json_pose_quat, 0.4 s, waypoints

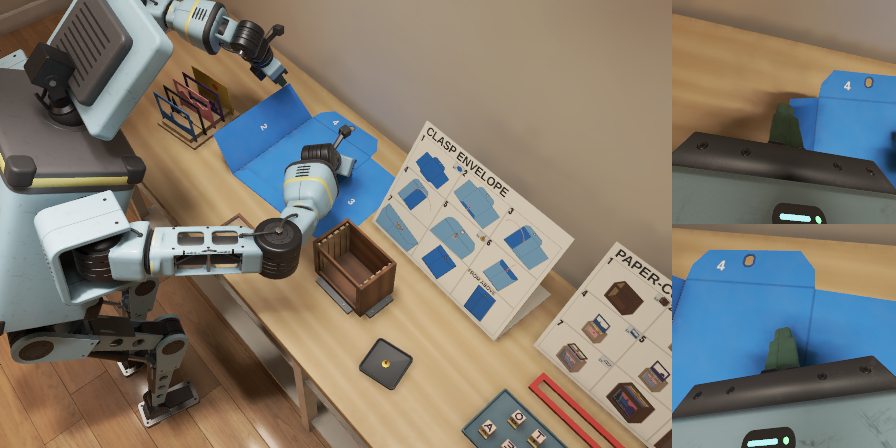R 704 -113 16, 54 36 -76, 55 -83 0, 0. L 683 171 108, 43 8 -90, 11 -99 -3, 0. Base. Camera 116 -1035 1234, 31 50 -81, 85 -53 -1
{"right": {"position": [0.704, -0.113, 0.016], "rotation": [0.099, -0.897, -0.272, -0.334], "gripper": 0.000}, "left": {"position": [0.683, 0.171, 0.108], "rotation": [0.029, -0.973, -0.051, -0.221], "gripper": 0.000}, "base": [0.000, 0.000, 0.000]}

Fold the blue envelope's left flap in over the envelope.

{"right": {"position": [0.704, -0.113, 0.004], "rotation": [0.098, -0.900, -0.273, -0.324]}, "left": {"position": [0.696, 0.116, 0.128], "rotation": [0.029, -0.973, -0.051, -0.225]}}
